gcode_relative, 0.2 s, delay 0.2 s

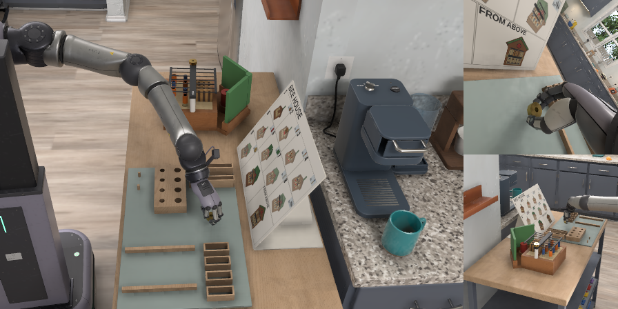R -361 -593 864, 0 0 -100, -93 -38 0, 20, tips 13 22 104, 21 55 105, 5 54 105, -8 35 48. Base. Camera -1289 -402 1897, 74 -19 -65, -19 -98 6

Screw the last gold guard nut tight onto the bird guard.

G91 G1 X39.3 Y-1.0 Z14.2 A-0.1 B-0.4 C8.2 S5.1
M100 (ring) 0.0 1.6 -1.5
